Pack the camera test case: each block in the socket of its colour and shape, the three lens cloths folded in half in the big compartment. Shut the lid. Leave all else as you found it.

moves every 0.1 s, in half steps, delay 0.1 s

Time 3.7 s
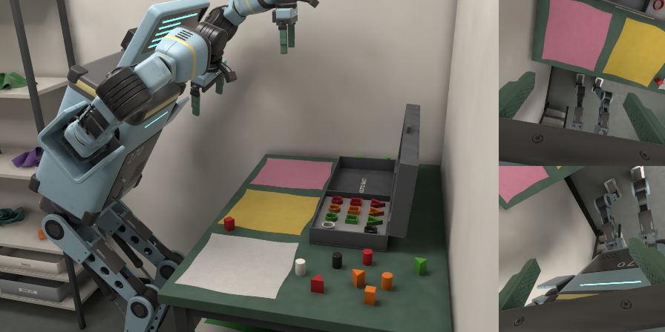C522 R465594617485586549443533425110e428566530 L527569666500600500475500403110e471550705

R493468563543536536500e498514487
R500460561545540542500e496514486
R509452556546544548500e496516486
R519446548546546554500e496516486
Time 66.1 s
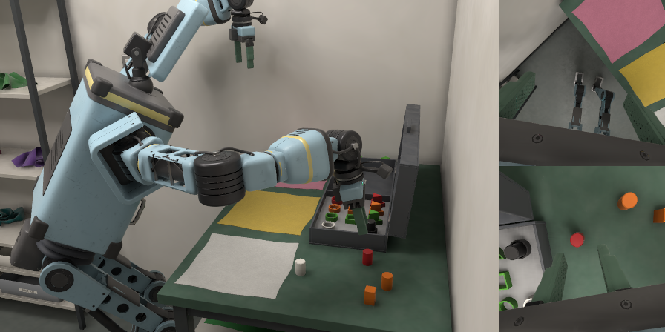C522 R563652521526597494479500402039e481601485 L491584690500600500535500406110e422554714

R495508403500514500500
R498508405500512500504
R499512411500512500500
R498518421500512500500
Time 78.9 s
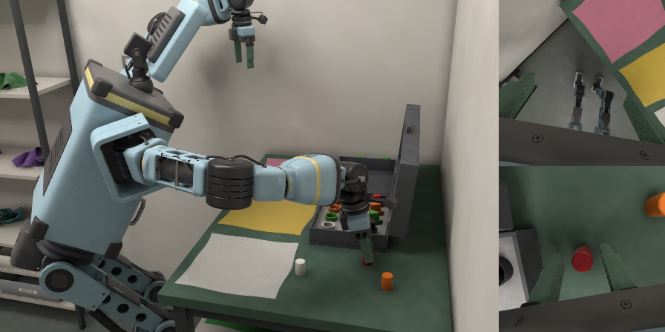C522 R568672525525597496483500401045e487605490 L491584690500600500535500406110e422554714

R500500500
hold
R500500500500500500495
hold
R500500500500500500495
hold
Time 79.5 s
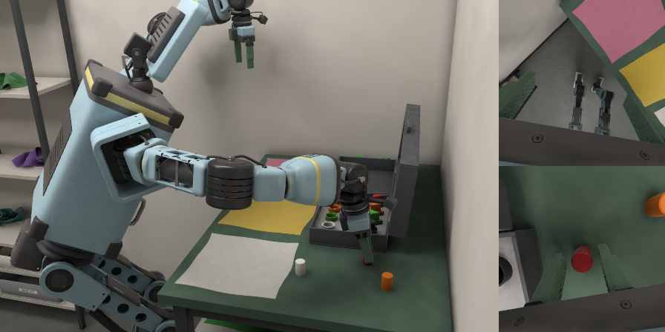C522 R568672525525597496483500401040e487605490 L491584690500600500535500406110e422554714

R500500500500500500495
hold
R500500500500500500495
hold
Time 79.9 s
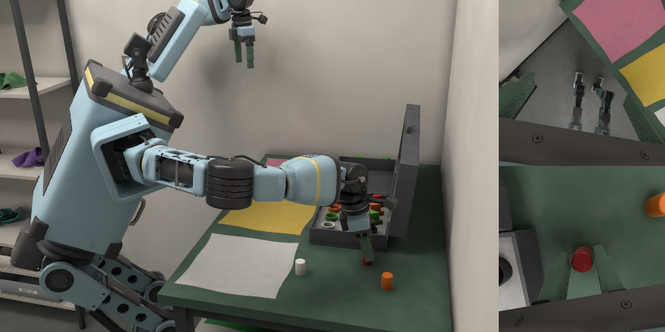C522 R568672525525597496483500401026e487605490 L491584690500600500535500406110e422554714

R500500500500500500495
hold
R500500500500500500495
hold
R500500500500500500495
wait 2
R500494500
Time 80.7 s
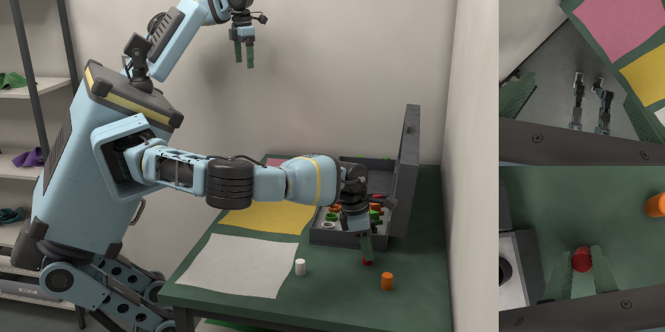C522 R568672525525597496483500401023e487605490 L491584690500600500535500406110e422554714

R500484500
R500468500
R500454500
R499446502e497480500
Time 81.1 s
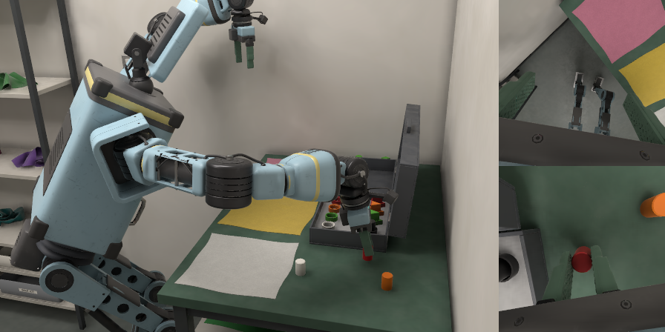C522 R568666525526597496483500401023e486604490 L491584690500600500535500406110e422554714

R498442506e499476502
R494440522
R487446542
R480462568
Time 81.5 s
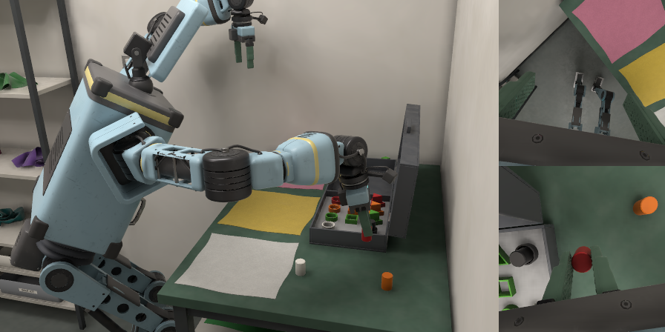C522 R567655528526597496483500401023e486600490 L491584690500600500535500406110e422554714

R476480585
R473490594
R475494595500498500500e526482537
R480496595e530478545
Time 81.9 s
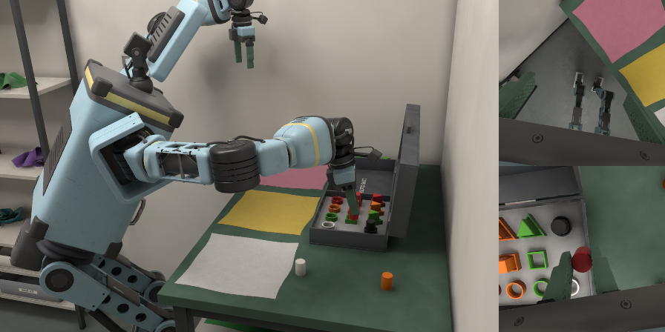C522 R561650549526597495484500401023e491596497 L491584690500600500535500406110e422554714

R485496593e533480553
R490500593
R496500592
R499502592
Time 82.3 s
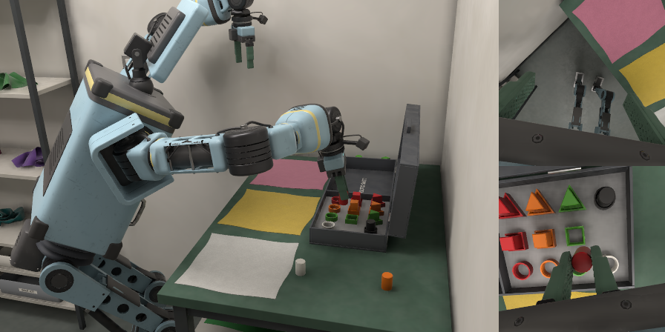C522 R558650570526596496484500401023e499593509 L491584690500600500535500406110e422554714

R500504591
R503504591e529492576
R503506585e523490574
R502514571
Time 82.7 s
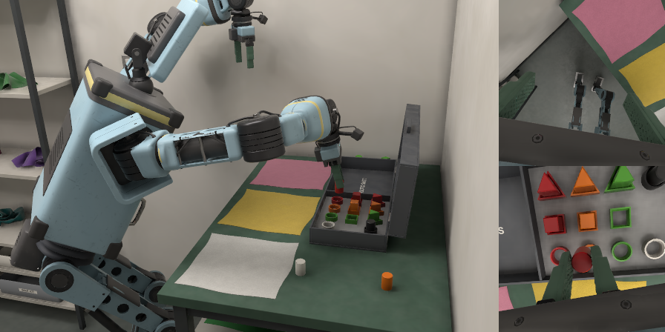C522 R559651590526597495484500401023e505591525 L491584690500600500535500406110e422553714

R500526551
R502530528
R501532508
R500528500
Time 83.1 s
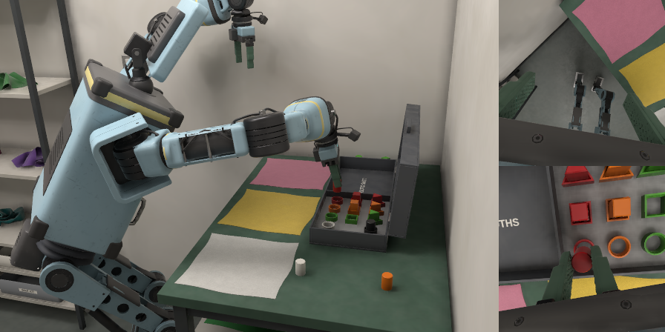C522 R559657597526596496484500401023e507594532 L491584690500600500535500406110e422554714

R501520498
hold
R500502500
hold
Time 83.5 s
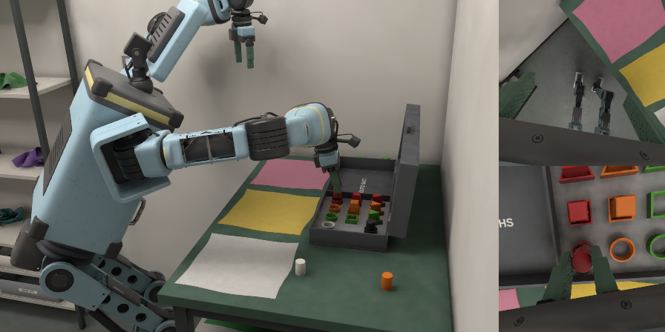C522 R559660597526596496484500401023e507596532 L491584690500600500535500406110e422554714

hold
R500502500
R500506500
R501510498
R501510498
R500510500
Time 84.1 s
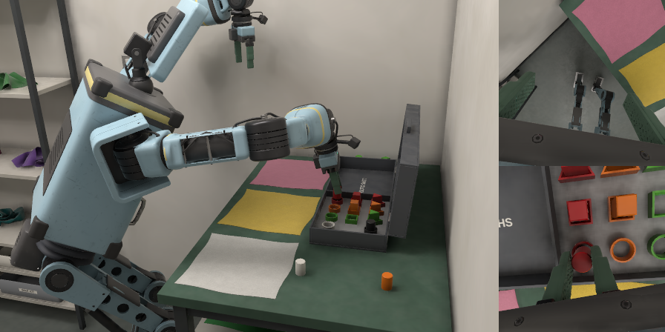C522 R559661597526596496484500401023e507596532 L491584690500600500535500406110e422554714

R500510500
R500512500
R498512499
R498510499
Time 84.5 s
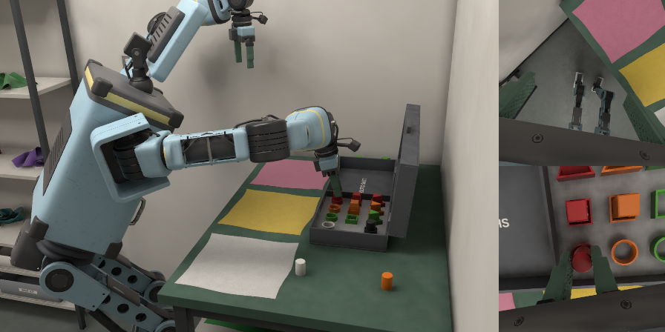C522 R559664597526596496484500401023e508598532 L491584690500600500535500406110e422554714

R500508500
hold
hold
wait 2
R500502500500502500511
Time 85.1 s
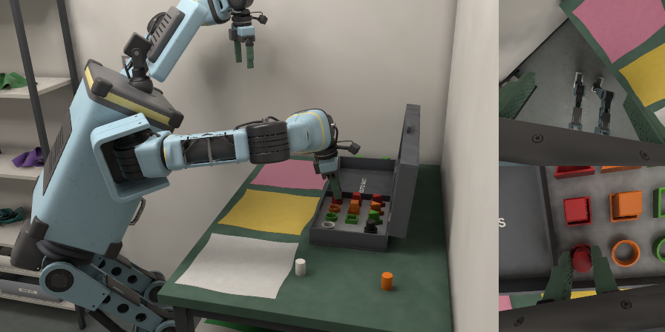C522 R559665596526596496484500401023e508598532 L491584690500600500535500406110e422554714

hold
hold
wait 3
R500492500
R500482500
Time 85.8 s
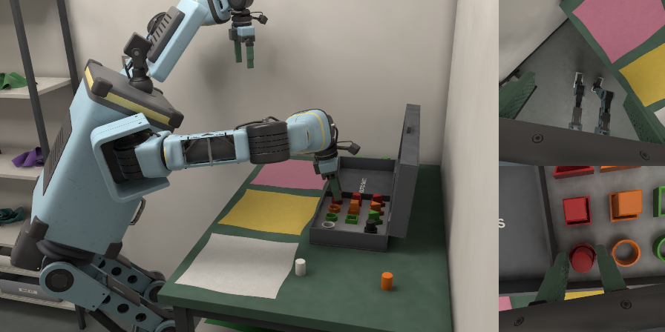C522 R559665596526596496483500401034e508598532 L491584690500600500535500406110e422554714

R500468500
R501458498e496476499
R501450490e492470491
R501450474
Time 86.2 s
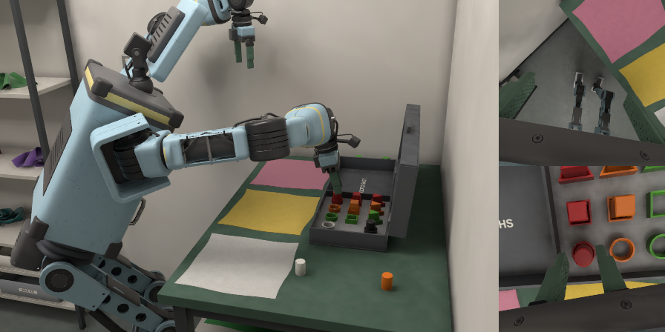C522 R559659596526596496483500401034e507595531 L491584690500600500535500406110e422554714

R501466445
R499484419
R501494405
R500498404e471502427
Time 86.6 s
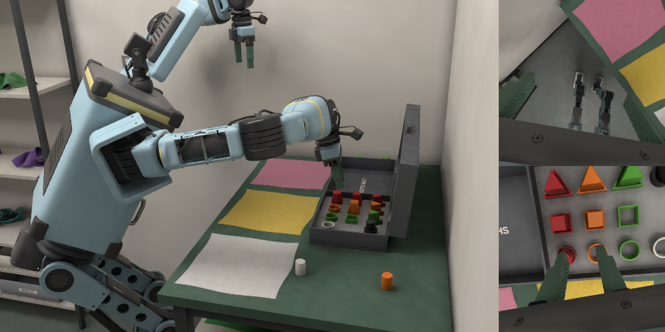C522 R559651583526596496483500401034e502593517 L491584690500600500535500406110e422554714

R499500401e467502428
R500498404
R501500402
R502500403
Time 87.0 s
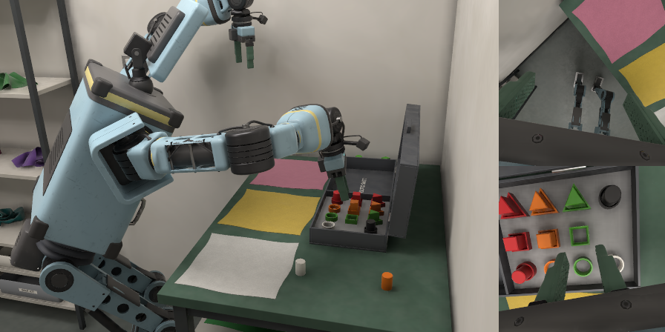C522 R559651561526596496483500401034e494595502 L491584690500600500535500406110e422554714

R504500402
R507500402499500502503e461514450
R512502404e468512461
R520506405500500500505e472512468
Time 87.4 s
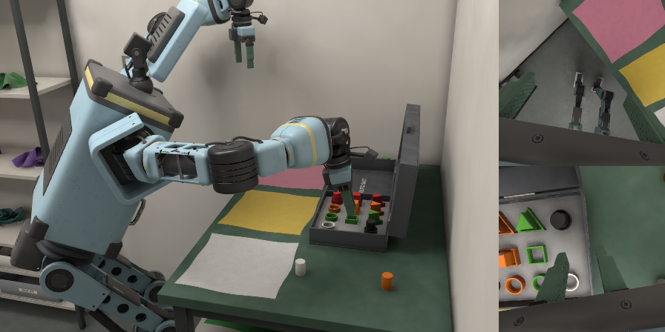C522 R560651542526597496483500401034e488598493 L491584690500600500535500406110e422554714

R525508405e479512476
R529508406500500500504e483510483
R531508410e486508488
R533508411498500499500e492504493
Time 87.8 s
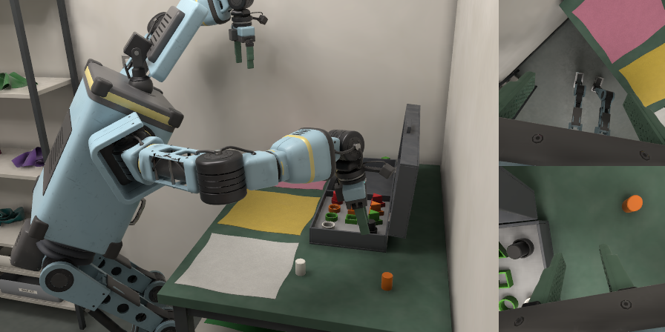C522 R566652519525597496484500401043e482600486 L491584690500600500535500406110e422554714

R532512416
R528518426498500499503
R519528448
R512536471
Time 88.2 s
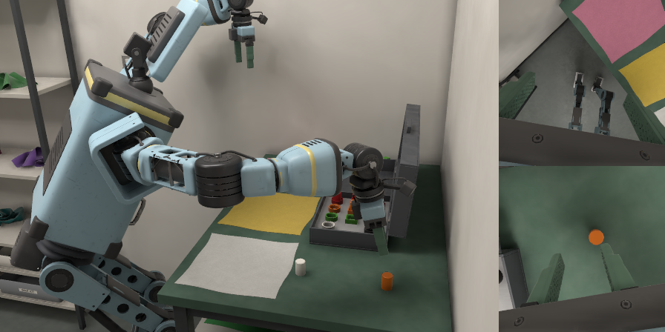C522 R572655503525597496484500401046e482601486 L491584690500600500535500406110e422554714

R505530488
R501520496
hold
R500504500
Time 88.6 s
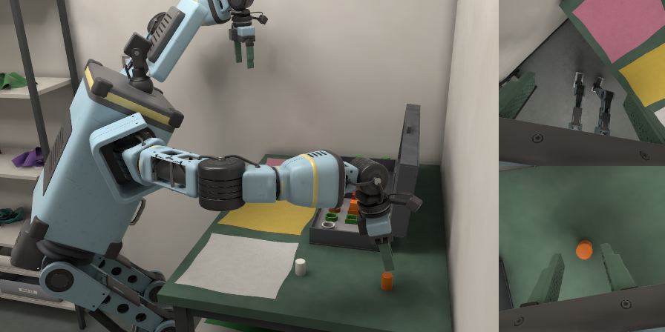C522 R573661499526597496484500401046e483603487 L491584690500600500535500406110e422554714

hold
hold
R500506500
R500514500
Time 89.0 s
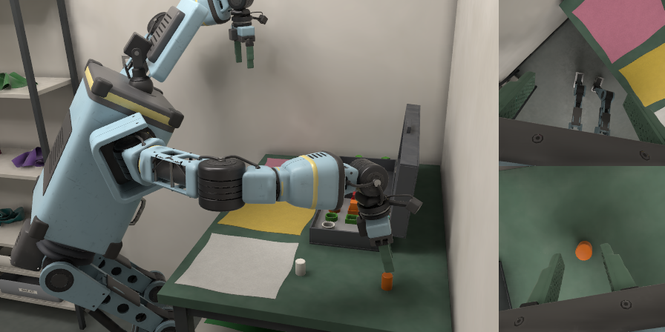C522 R573662499526597496484500401046e483604487 L491584690500600500535500406110e422554714

R500526500
R500534500
R500534500
R501528498
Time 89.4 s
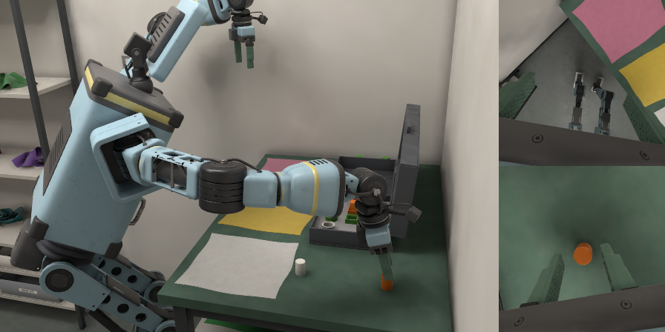C522 R573668499525597496484500401046e483605487 L491584690500600500535500406110e422554714

R500522500
R500516500
R500510500
hold
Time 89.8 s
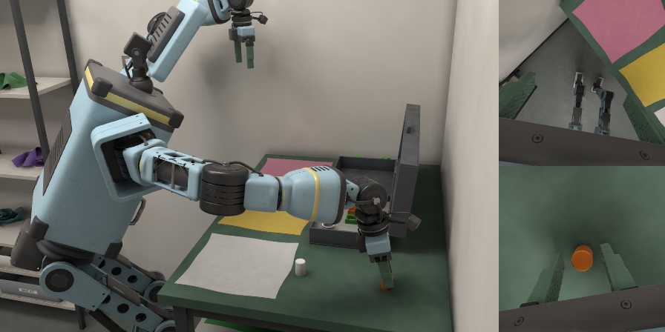C522 R573672499526597496484500401046e484607487 L491584690500600500535500406110e422554714

hold
hold
R500498500500502500495
hold
R500500500500500500495
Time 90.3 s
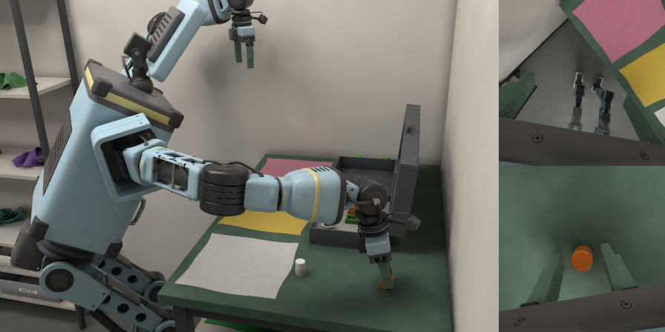C522 R573672499526597495483500401041e484607487 L491584690500600500535500406110e422554714

R500500500500500500495
hold
R500500500500500500495
hold
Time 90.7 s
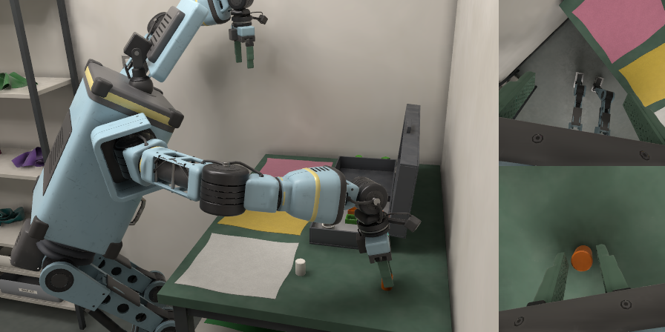C522 R573672499526597495483500401032e484607487 L491584690500600500535500406110e422554714

R500500500500500500495
hold
R500500500500500500495
hold
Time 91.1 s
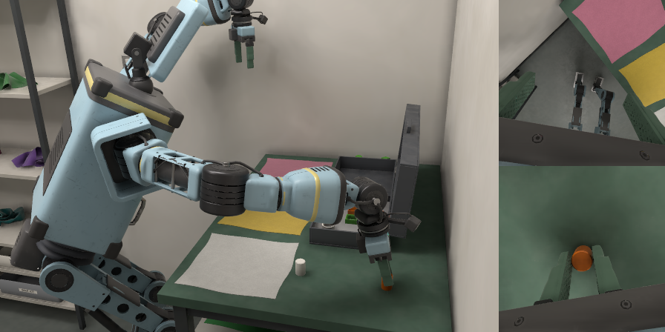C522 R573672499526597495483500401024e484607487 L491584690500600500535500406110e422554714

R500500500500500500495
hold
R500500500500500500495
hold
R500500500500500500504
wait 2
R500494500
R500484500
R500468500
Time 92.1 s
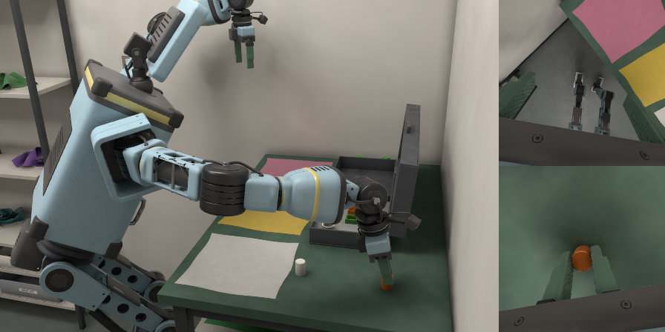C522 R573671499526597495483500401023e484606487 L491584690500600500535500406110e422554714

R500456500e498482499 Le500500500
R500446503
R498440511
R489444530
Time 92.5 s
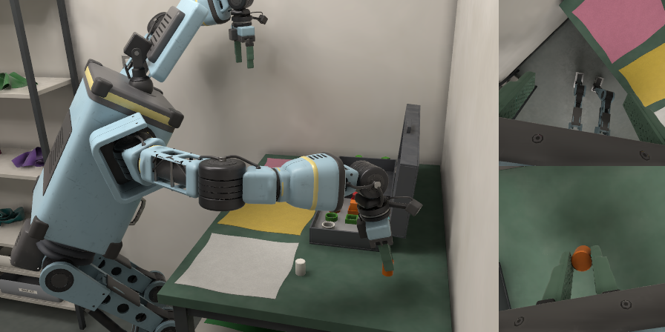C522 R573661500526596496483500401023e483604487 L491584690500600500535500406110e422554714

R482452551
R475470571
R469486587
R468494591e505488507
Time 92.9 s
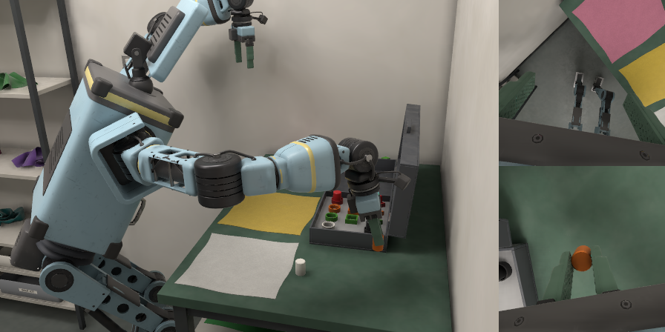C522 R568652515526596495483499401023e482601486 L491584690500600500535500406110e422554714

R469494593e511486512
R472492592e518488519
R473496591e520486523
R477498592
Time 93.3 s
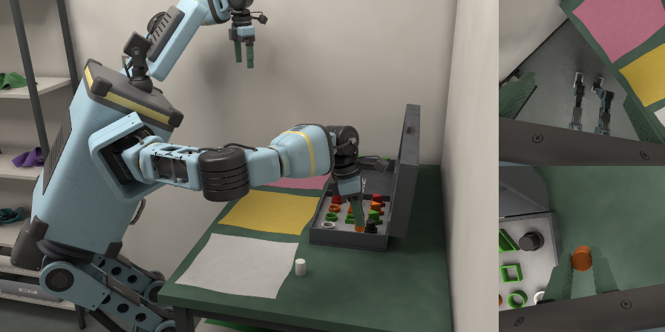C522 R561651535526596495483499401023e486598490 L491584690500600500535500406110e422553714

R480498592
R485498593
R489500591
R489502591e533484550
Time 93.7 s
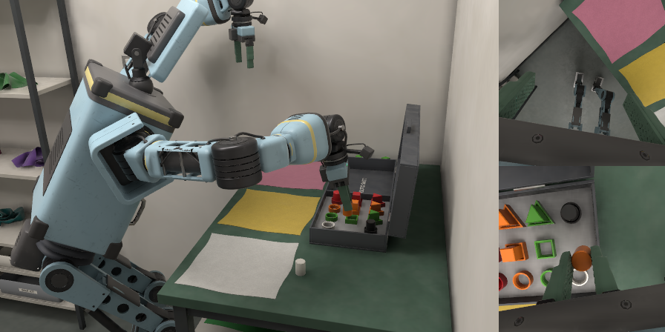C522 R558651555526596495483499401023e493596499 L491584690500600500535500406110e422554714

R489502591e533482556
R490500590e532484560
R491504588
R494510577
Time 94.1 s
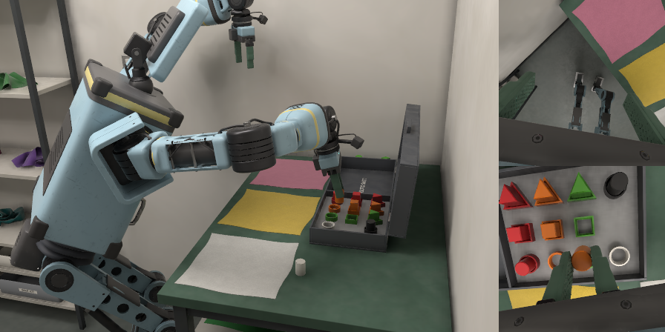C522 R556651572526596495483499401023e498593509 L491584690500600500535500406110e422554714

R494516561
R496526534
R498532514
R500530503
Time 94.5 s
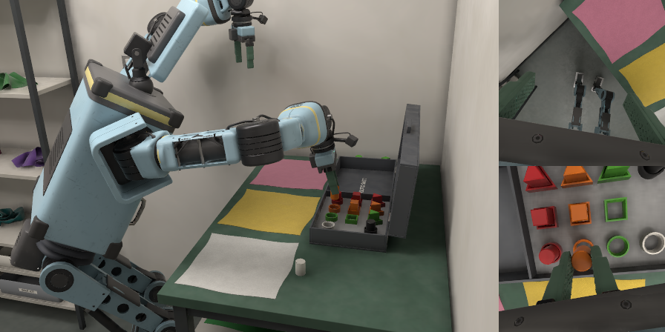C522 R555656584526596495483499401023e503593518 L491584690500600500535500406110e422554714

R500520500
R500510500
hold
hold
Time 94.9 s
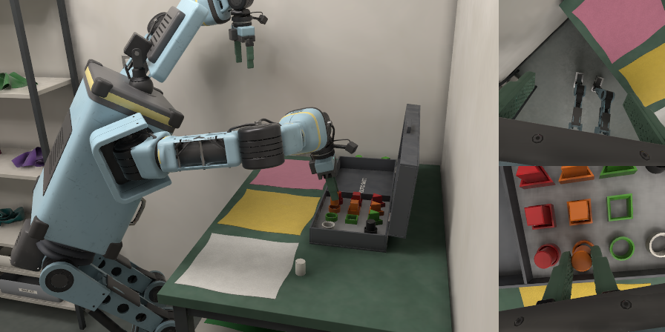C522 R555659584526596495483500401023e503596519 L491584690500600500535500406110e422554714

R500504500
R500506500
R500508497e500494503
R500510497e500494503
R500510500e502504501
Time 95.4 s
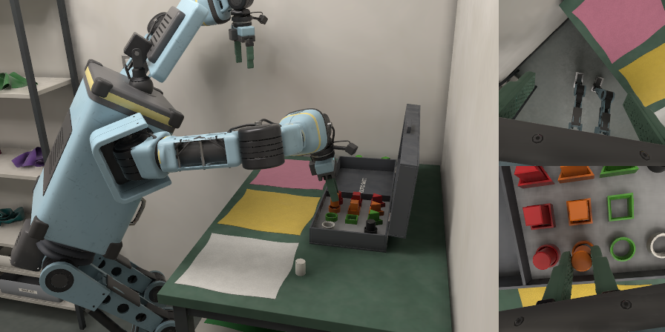C522 R555661584526596495483500401023e503595519 L491584690500600500535500406110e422554714

R500512500
R500512500
R500512500
R500510500
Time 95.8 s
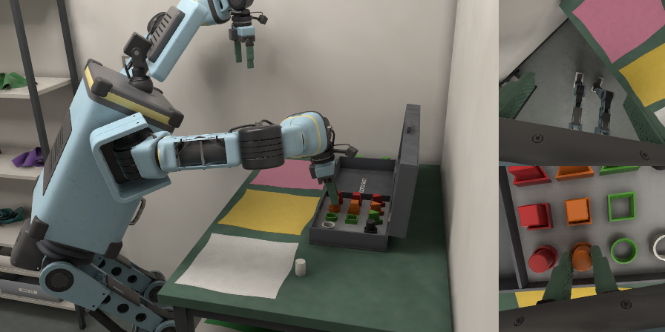C522 R555663584526596495483500401023e504596519 L491584690500600500535500406110e422553714

R500508500
R500506500
hold
hold
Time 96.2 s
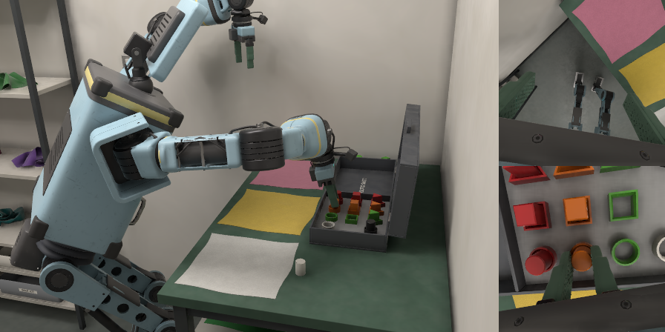C522 R555665584526596495483500401023e504597519 L491584690500600500535500406110e422553714

R500500500500500500511
hold
hold
R500500500
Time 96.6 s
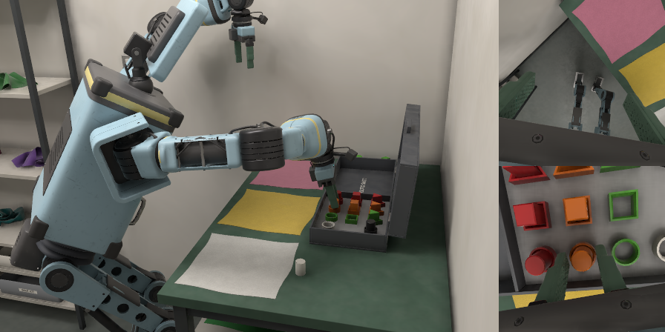C522 R555665584526596495483500401034e504597519 L491584690500600500535500406110e422553714

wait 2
R500492500
R500482500
R500468500
R498456499
R493448486
